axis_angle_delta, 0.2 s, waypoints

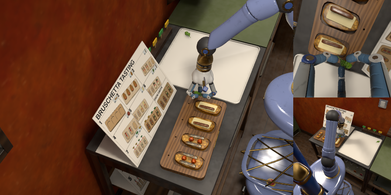R 474 183 81, -1 17 -99, 100 -9 -2, 25, tips 0 -19 131, 18 9 131, -20 10 133. Base. Camera 186 1116 1309, 31 -54 -78, -90 -43 -7

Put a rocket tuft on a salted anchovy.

position: -2.8 4.8 -0.3; rotation: 0.15 -0.13 0.98 10.2; gripper: 1.0; thumb: 0.0 0.0 0.0; index: -0.4 0.0 -0.1; middle: 0.5 -0.1 -0.2
